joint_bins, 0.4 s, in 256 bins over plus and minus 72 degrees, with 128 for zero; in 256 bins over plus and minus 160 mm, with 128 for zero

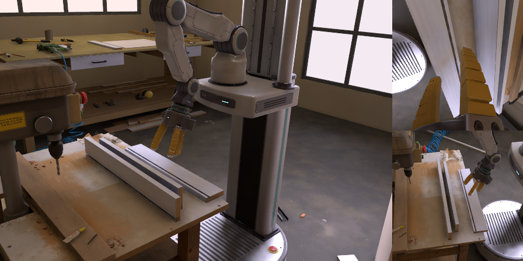R joints -6 65 143 -52 -88, 382 35 72, 39 4 -92, 92 7 39, 73. Torso joints 560. Camera 1085 956 599, -63 -69 -36, -75 66 3

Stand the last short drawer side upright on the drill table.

126 146 131 100 129 183 128
